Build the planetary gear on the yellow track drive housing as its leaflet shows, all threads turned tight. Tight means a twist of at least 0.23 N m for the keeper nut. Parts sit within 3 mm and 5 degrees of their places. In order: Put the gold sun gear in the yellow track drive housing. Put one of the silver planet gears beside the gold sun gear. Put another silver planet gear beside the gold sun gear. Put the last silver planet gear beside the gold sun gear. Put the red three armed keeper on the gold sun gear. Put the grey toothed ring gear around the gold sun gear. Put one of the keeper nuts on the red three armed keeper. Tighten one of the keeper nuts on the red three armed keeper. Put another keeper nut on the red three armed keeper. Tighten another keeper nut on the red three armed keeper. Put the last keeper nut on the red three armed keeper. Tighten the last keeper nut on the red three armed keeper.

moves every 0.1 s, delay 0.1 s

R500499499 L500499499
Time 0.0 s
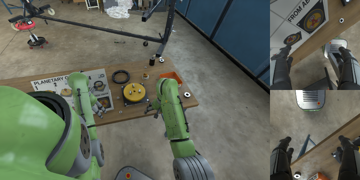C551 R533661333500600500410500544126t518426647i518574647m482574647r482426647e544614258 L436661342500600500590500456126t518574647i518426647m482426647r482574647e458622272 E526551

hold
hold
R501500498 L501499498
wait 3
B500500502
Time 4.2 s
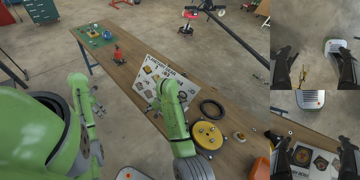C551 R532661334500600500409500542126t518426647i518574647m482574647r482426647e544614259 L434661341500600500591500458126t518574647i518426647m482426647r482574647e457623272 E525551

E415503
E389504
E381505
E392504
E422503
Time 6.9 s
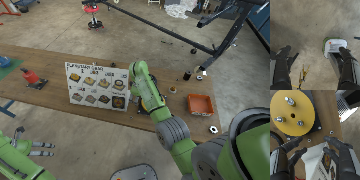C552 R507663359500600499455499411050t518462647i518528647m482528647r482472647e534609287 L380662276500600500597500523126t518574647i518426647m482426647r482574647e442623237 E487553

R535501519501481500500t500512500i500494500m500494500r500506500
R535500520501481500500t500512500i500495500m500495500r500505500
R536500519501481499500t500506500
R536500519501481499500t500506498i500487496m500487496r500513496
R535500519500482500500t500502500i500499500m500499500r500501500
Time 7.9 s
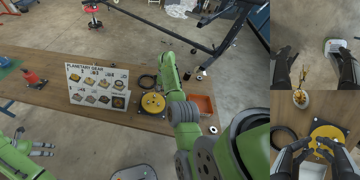C552 R542664379499600499519499402013t518484645i518512645m482512645r482488645e543603301 L380662276500600500597500523126t518574647i518426647m482426647r482574647e442623237 E487553

R535500519501481500500e514498520
R535499520501482500500
R535500519501482500500
R534500519501482500500
R532503517501482499500
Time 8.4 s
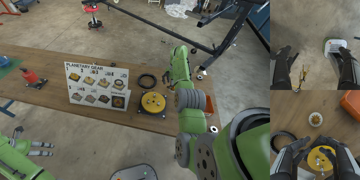C552 R562663391499600499553500415023t518481646i518519647m482519647r482481647e553597315 L380660276500600500597500523126t518574647i518426647m482426647r482574647e441622237 E487553

R526508514501486499500
R519513510501490500500
R510513505501494500500
R503510501
R500506499
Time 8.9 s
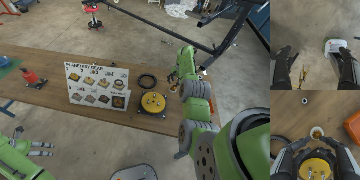C552 R570669396500600499567500426023t518481646i518519647m482519647r482481647e557596320 L380660276500600500597500523126t518574647i518426647m482426647r482574647e441622237 E487553

R499503498
hold
hold
hold
R500500499
hold
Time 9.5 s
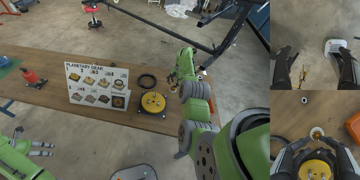C552 R570670396500600500567500425023t518481646i518519647m482519647r482481647e557596320 L380660276500600500597500523126t518574647i518426647m482426647r482574647e441622237 E487553

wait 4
R499498498
hold
hold
R500499498
hold
R500500498
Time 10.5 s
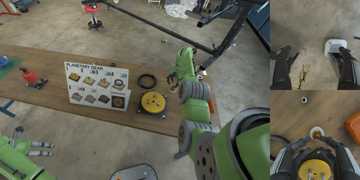C552 R570670395500600500567500425023t518481646i518519647m482519647r482481647e557597320 L380660276500600500597500523126t518574647i518426647m482426647r482574647e441622237 E487553

R500505493e499509495
R500511488e498518489
R500515489
R499514495
R499511499
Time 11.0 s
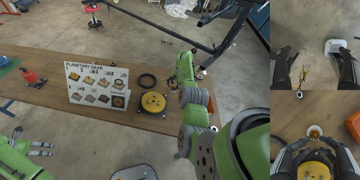C552 R570674392500600500567500425023t518481646i518519647m482519647r482481647e556601317 L380659276500600500597500523126t518574647i518426647m482426647r482574647e441621237 E487553

R500508499
R500504499
R500502499
hold
hold
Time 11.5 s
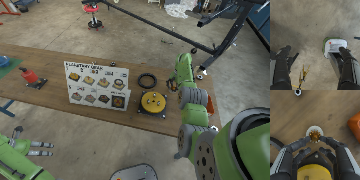C552 R570677392500600500567500425023t518481646i518519647m482519647r482481647e556603317 L380659276500600500597500523126t518574647i518426647m482426647r482574647e441621237 E487553

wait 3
Rt500505500i500495500m500495500r500505500
hold
Ri500495500m500495500r500505500
Rt500505500i500495500m500495500r500506500
Rt500501500i500499500m500499500r500501500
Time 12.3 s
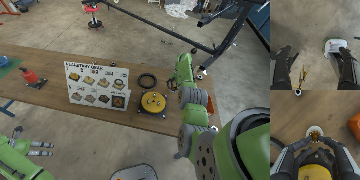C552 R570677392500600500567500425014t518485647i518515647m482514647r482486647e556603317 L380659276500600500597500523126t518574647i518426647m482426647r482574647e441621237 E487553

Rt500510496i500485494m500486494r500514494
Rt500519490i500472484m500474485r500526485
Rt500525486i500465478m500468480r500532480
R500495498i500466480m500475484r500525484
R500488498t500525486i500465478m500473483r500527483
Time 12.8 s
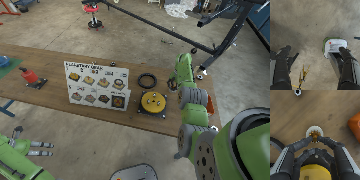C552 R570677392500600500567500425009t518487646i518513646m482505642r482495643e556603317 L380659276500600500597500523126t518574647i518426647m482426647r482574647e441621237 E487553

R500480499i500464478
R500475499
R499467498
R497460497
R493461494500497500500
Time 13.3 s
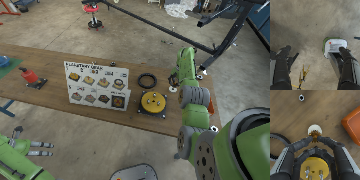C552 R570663392500600500567500425009t518488646i518513646m482505643r482495643e556598315 L380659276500600500597500523126t518574647i518426647m482426647r482574647e441621237 E487553

R488469490500495500500
R486480489500494500500
R489488491499495500500
R493494494499497500500
R496497496
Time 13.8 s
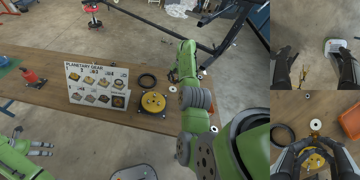C552 R565653388500600500572500431009t518488646i518513646m482505643r482495643e553595312 L380659276500600500597500523126t518574647i518426647m482426647r482574647e441621237 E487553

R498498498500499500500
hold
hold
hold
R492498492500496500500
R482499485500492500500
